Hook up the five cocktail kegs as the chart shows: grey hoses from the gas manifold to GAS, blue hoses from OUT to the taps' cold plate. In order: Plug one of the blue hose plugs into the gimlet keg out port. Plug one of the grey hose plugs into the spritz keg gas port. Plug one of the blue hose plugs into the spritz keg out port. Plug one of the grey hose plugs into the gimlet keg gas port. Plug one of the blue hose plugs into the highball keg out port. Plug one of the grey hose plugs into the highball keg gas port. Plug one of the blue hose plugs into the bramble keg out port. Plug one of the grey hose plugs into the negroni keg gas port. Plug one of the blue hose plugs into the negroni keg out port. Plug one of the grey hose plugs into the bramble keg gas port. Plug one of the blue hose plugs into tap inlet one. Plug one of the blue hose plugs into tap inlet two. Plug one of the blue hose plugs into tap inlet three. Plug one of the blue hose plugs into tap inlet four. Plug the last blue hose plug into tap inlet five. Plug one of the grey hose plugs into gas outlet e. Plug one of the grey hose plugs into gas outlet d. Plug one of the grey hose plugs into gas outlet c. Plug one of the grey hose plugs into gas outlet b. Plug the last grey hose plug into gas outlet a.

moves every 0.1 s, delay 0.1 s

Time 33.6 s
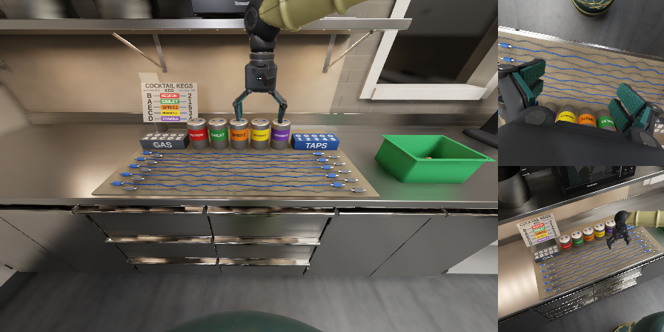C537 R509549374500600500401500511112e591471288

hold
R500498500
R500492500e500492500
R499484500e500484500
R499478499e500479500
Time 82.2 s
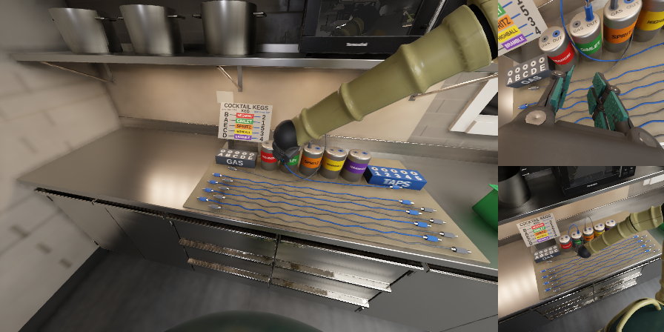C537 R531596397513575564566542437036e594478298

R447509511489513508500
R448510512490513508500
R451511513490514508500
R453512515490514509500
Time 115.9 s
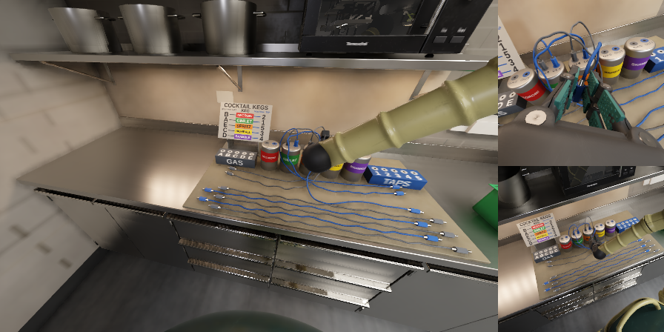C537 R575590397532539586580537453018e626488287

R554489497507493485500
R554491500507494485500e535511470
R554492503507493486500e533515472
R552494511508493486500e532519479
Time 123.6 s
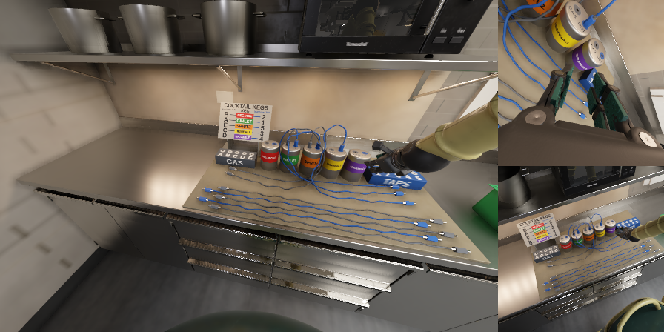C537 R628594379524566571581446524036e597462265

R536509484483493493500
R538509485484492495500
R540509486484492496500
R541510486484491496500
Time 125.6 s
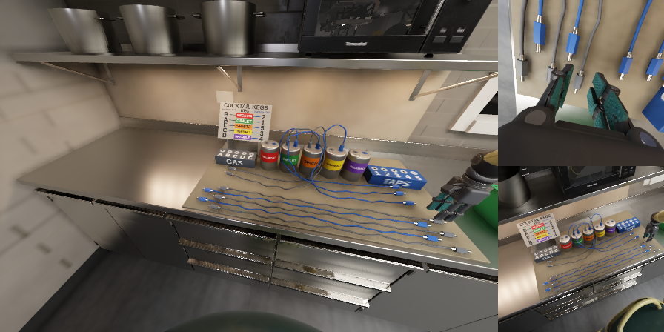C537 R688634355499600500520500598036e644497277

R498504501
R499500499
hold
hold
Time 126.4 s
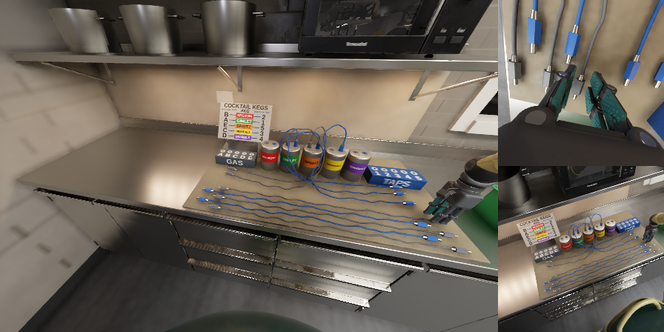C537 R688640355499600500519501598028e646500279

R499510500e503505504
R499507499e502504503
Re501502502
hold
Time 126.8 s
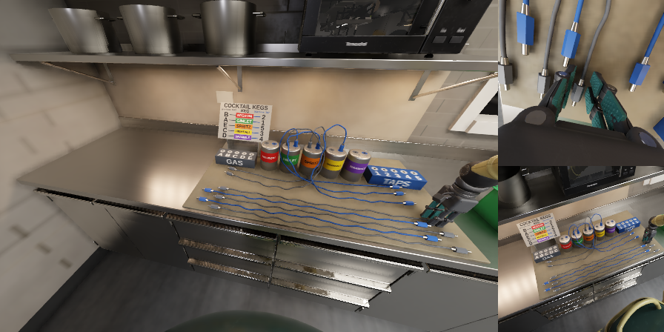C537 R688644355499600500519500598028e647502280

hold
R499499500500500500472
hold
hold
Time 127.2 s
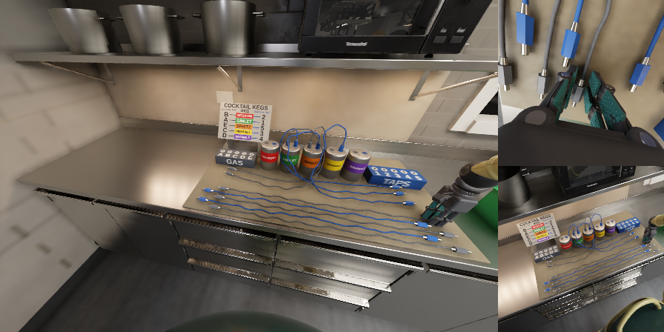C537 R688644355499600500519500598019e647502280

hold
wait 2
R498487501502504499500
R497474502504508498500
R493465503506511497500e483474486
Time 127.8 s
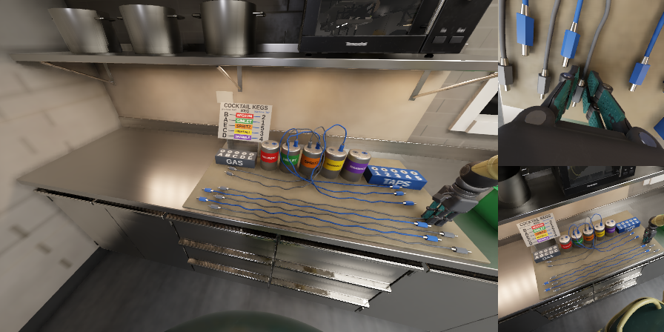C537 R688641355500600502523498597018e643498278

R488463505508514497500
R486465507509515497500
R485470509510515497500
R485474508511515497500
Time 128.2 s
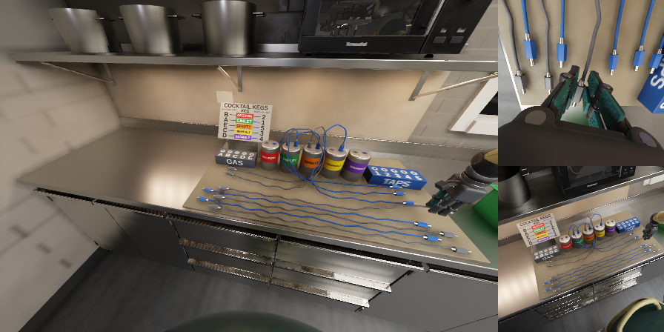C537 R684626358506599514542485589018e634486274

R484476508511515497500
R483478508512515498500
R482480509512515498500
R483481510513514498500
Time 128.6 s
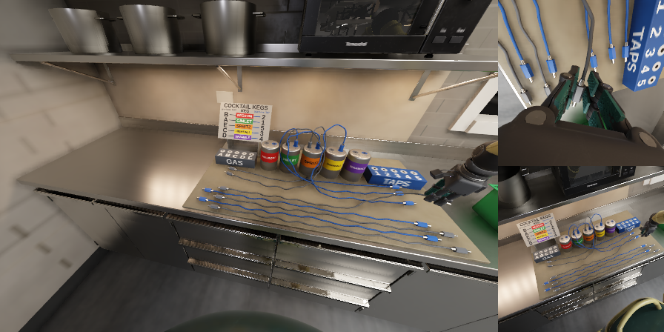C537 R677616361514595529560469574018e622477272

R482483511513513498500
R482484510514512498500
R482484510515512499500
R482484510515512499500
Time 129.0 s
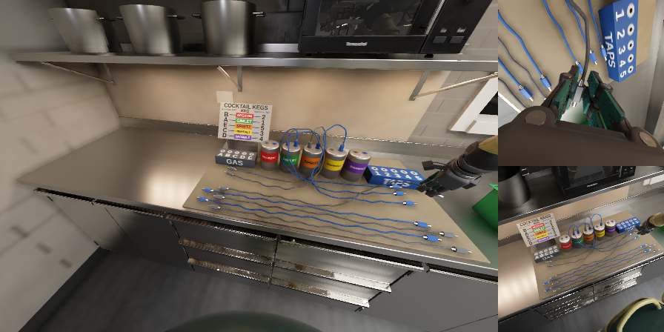C537 R669609366524587544571454553018e612471270

R482485510515511499500
R481486510516510499500
R481486510517509500500
R481486510518508501500e498496492
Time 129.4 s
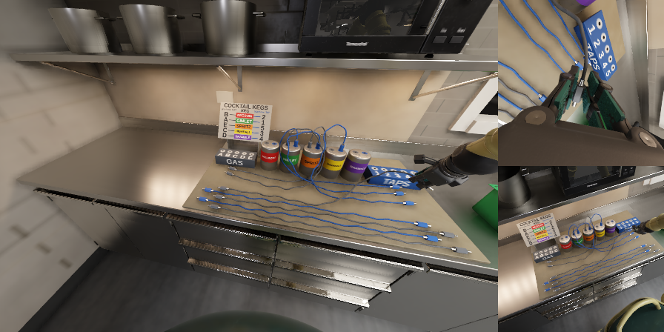C537 R662602370533575558578444528018e606467268

R481486510518507501500e502498492
R479486512518506502500e510500489
R478486512518505503500
R478486512519503504500
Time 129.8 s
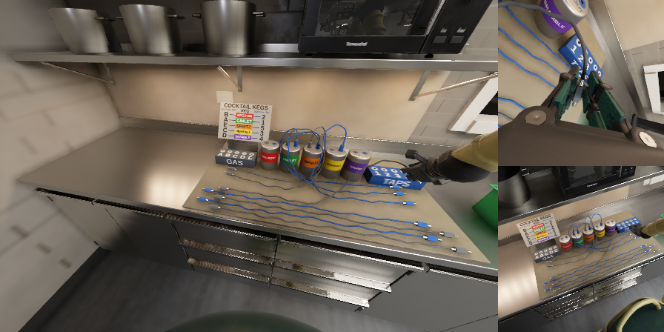C537 R653596375538558572581442505018e608467265

R477486513519501504500
R476486514519499505500
R475487515518498507500e542520486
R475488517517496508500e545525488
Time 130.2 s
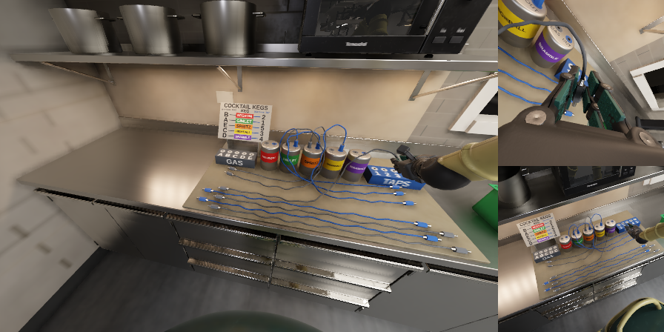C537 R643591380535540585585449488018e623472259

R474490518516494509500e549531489
R475491519516492510500e552536490
R475492521515490511500
R474494524513489511500
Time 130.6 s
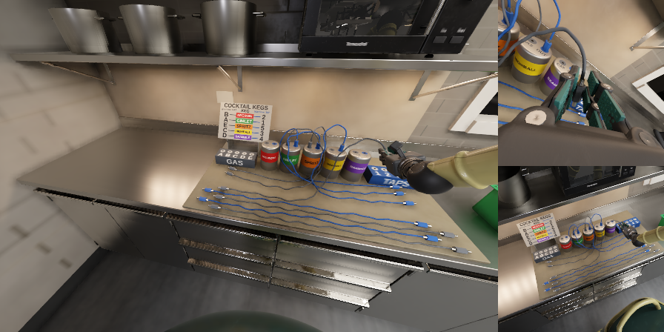C537 R632586388524523594592465486018e642486256

R474496527512489511500
R474498532511489512500e541550510
R475501537510488513500e535551518
R477505542508488512500
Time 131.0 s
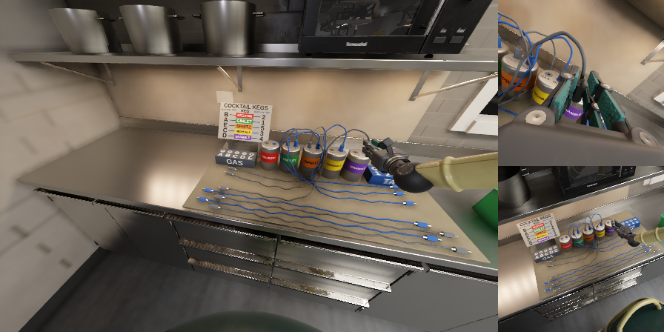C537 R621585401507510599599484495018e658505261

R478510545507490510500
R480514544505492508500e507536539
R482516541503494506500e499527539
R485515535502495503500e495520535
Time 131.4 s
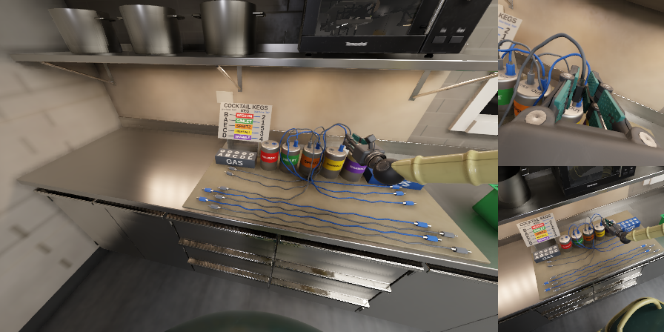C537 R612589419493501600600498507018e661520277

R488515528501497502500
R492513521
R494510515
R496505507
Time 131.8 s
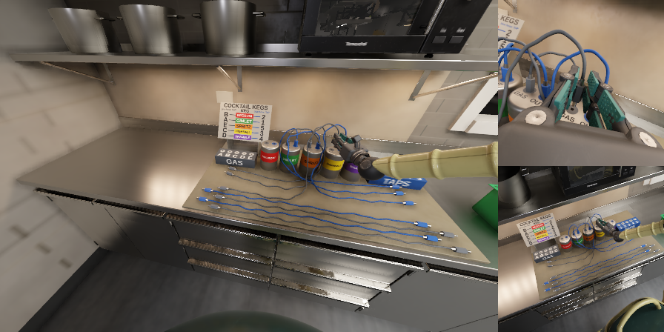C537 R607595431490500599599501510018e658525288

hold
hold
hold
R501503501
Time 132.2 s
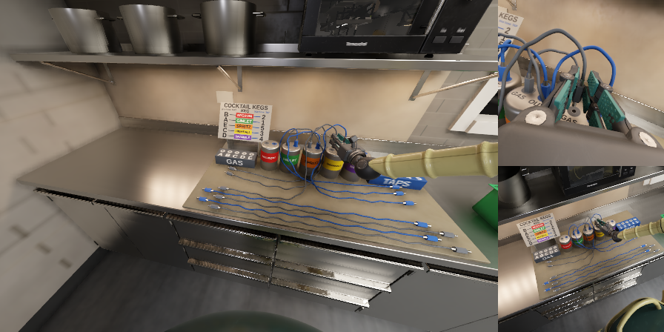C537 R607596432490500599599500510018e658525289

R503506502
R502506501
R501506500
R500505499
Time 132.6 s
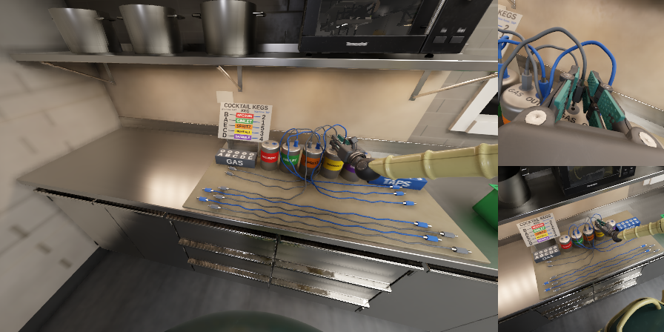C537 R608598432490500599599500510018e658527289

R499505500
R499506500
R499507500
R500510499
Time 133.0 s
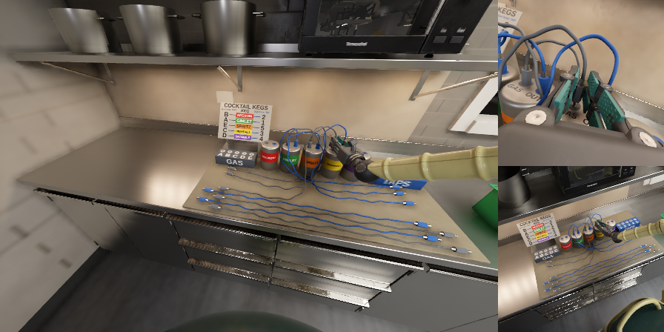C537 R608600432490499599599500510018e659529290

R500512499
R499514500e498504506
R499513500499500500500e498503506
R499513500e499503504
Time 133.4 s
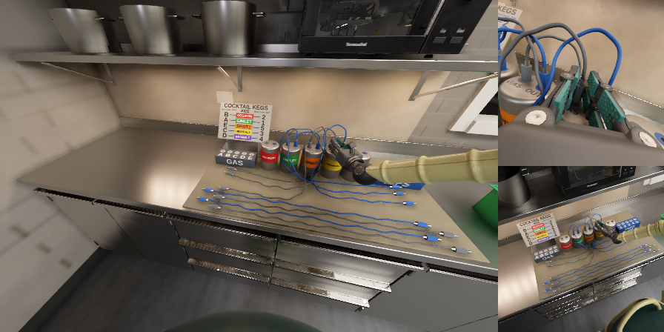C537 R608603433490498599599500510018e658531293

Re499502502
R500509500
hold
R500508500
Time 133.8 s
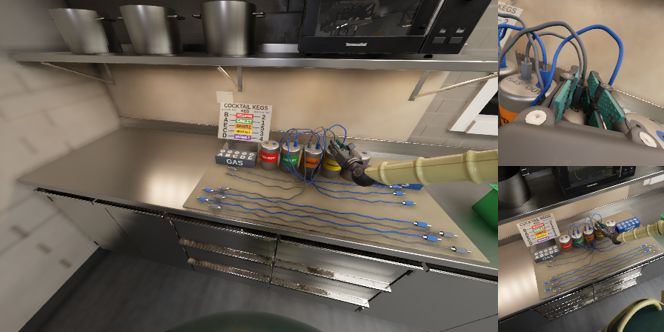C537 R608604433490497599599500510018e659531293

R500505500
R500501501
R500499501
R499498501
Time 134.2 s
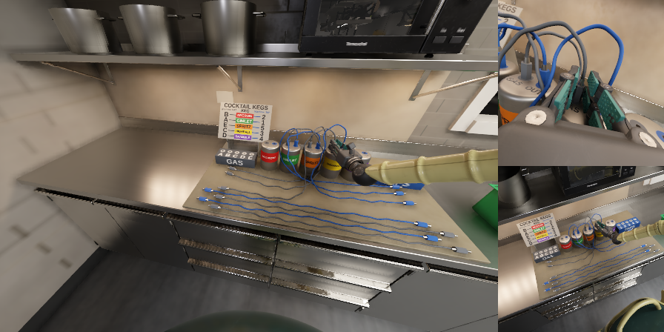C537 R608603432490499599599500510018e658530292

R500497500
hold
hold
R500497499500500500511
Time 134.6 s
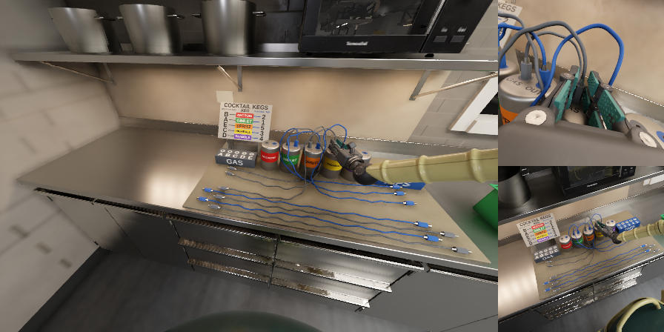C537 R608603432489500599599500511018e658529291

hold
hold
R499501500
R500499494
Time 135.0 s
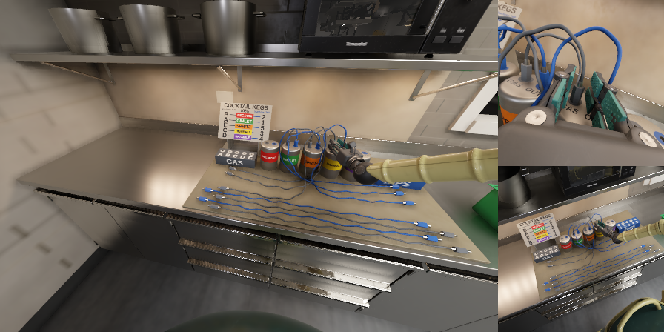C537 R608603432489500599599500511029e659529291

R500493483499500500500
R500485469496501502500e514492468
R499477459492503504500e523495451
R496475456488504506500e523497446
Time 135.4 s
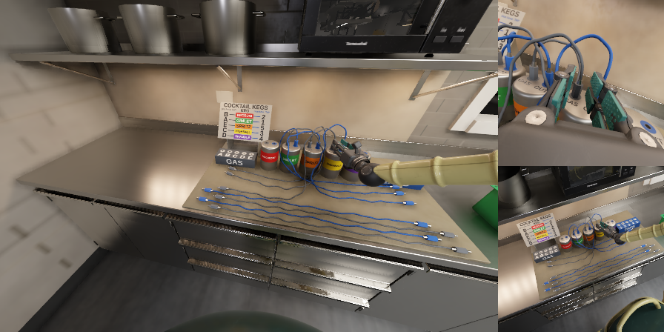C537 R608597421492506599600504508029e665527278

R490477457486505508500e516493452
R482483461485507509500e502480467
R475490465484508509500e485462483
R469497468485509509500e473452497
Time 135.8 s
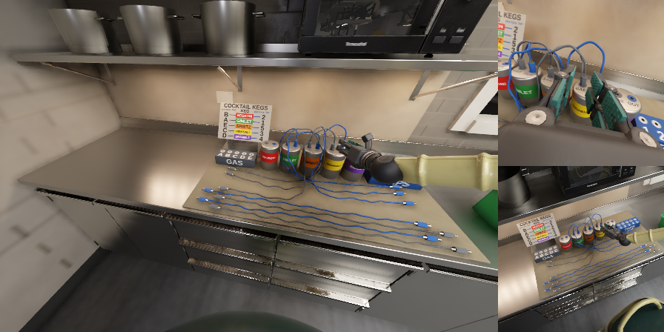C537 R602590403499526597598517496029e666519263

R464501472486510510500e466451508
R460505478486511511500e460454519
R455507484487511511500e456458527
R449508489488512511500
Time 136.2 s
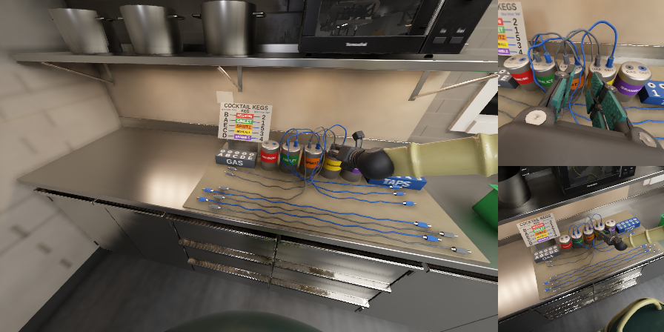C537 R586591393507544589593530477029e651501269

R445509493488512511500
R443508498489512511507
R444507502490512511500e448478538
R445507503490512511500e449483535
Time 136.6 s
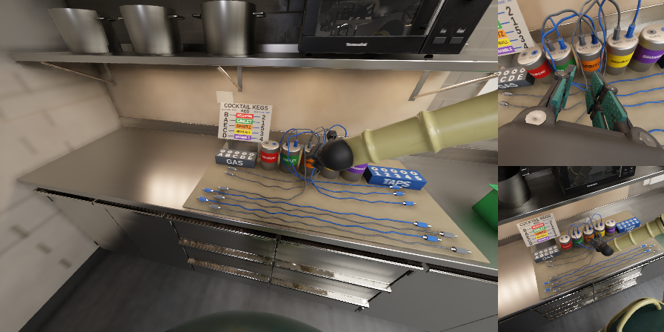C537 R562594391514559579581539456037e630489285

R444507504491511512500e453489533
R444506505492511512500
R445507506491512511500
R446508507491512511500
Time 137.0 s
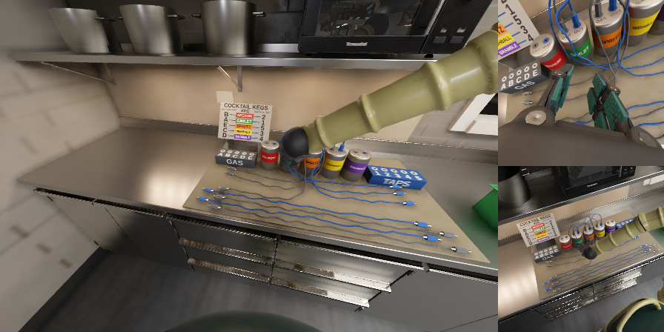C537 R538597393517572568564545437036e609486299

R445509507491511512500
R445509506491512511500
R446510506491512511500
R445511505490512511500
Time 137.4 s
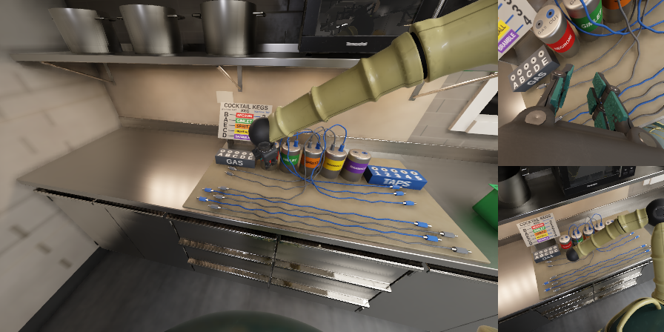C537 R515601396515583554543544421036e593490312

R446513504490513510500
R447514503490513510500
R448515502490512510500
R449517501489512509500
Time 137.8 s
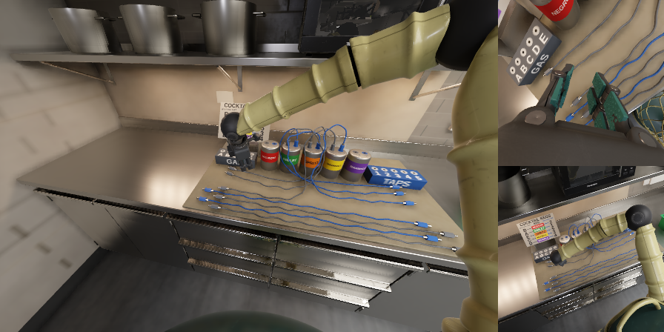C537 R491607397511592538521535409036e578498324

R450519500488513508500
R451522500488513508500
R452525499488513508500
R456528498489512507500
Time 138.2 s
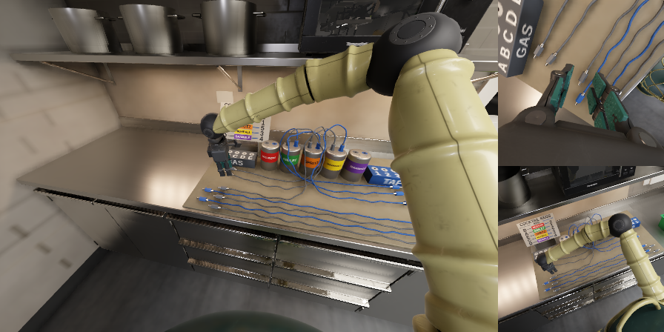C537 R470617396506598518499518402036e564511336

R462531497489512505500
R470532497490510504500
R479531498493507504500
R489526499495505503500
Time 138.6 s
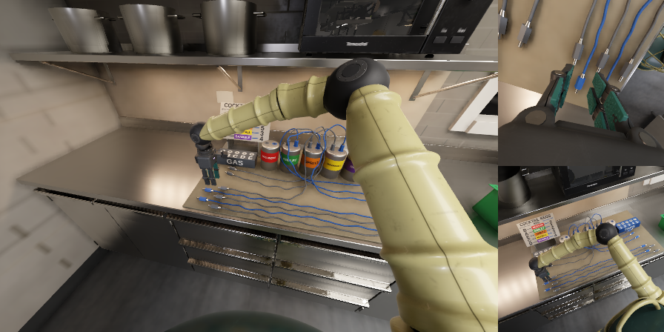C537 R456630395502600503483503401036e554525343

R495519499497503502500
R498512499499502501500
hold
hold
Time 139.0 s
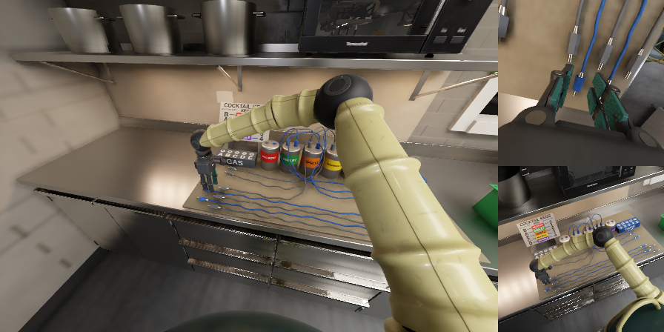C537 R455636395501600500480500402036e552529345

hold
hold
R501500500
hold
R501500500
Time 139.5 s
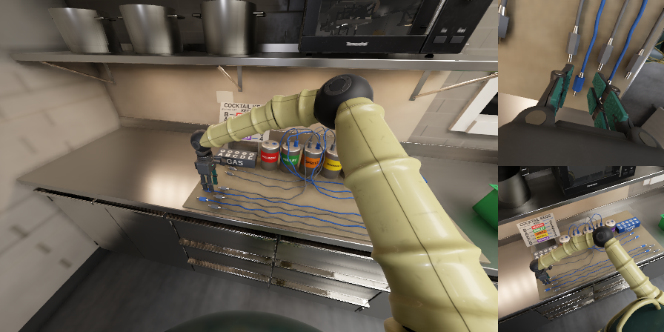C537 R455636395500600500480501402036e553529345

R501500500
hold
hold
R500507500500499500492
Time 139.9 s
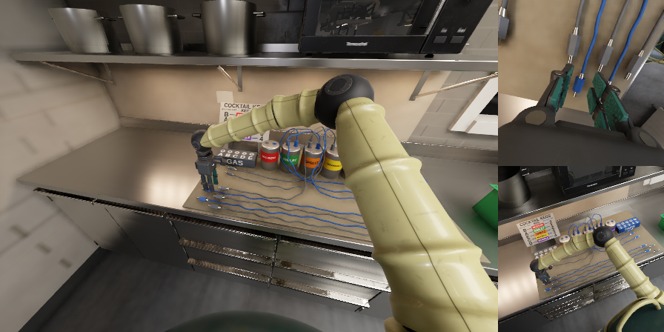C537 R455636395500600500480501402036e553529345

R500514500
R499517499
R499514499
R499510499
